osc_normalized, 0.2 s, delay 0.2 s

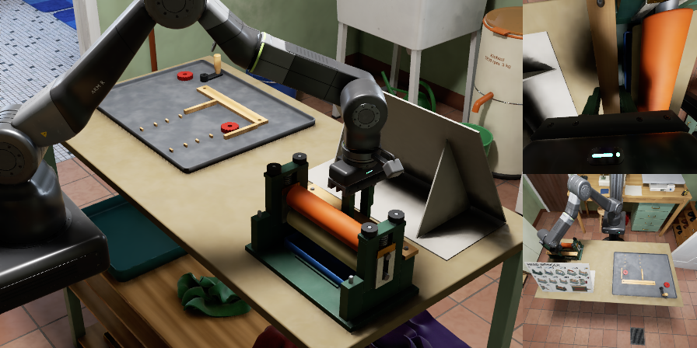R 535 -434 98, 0 0 -100, -100 -2 0, 33. Base. Camera -288 -1275 890, 50 70 -51, 81 -59 -1

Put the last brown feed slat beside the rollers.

[0.000, 0.000, 0.000, 0.000, 0.000, 0.000, 0.13, 0.000, 0.000, 0.000]
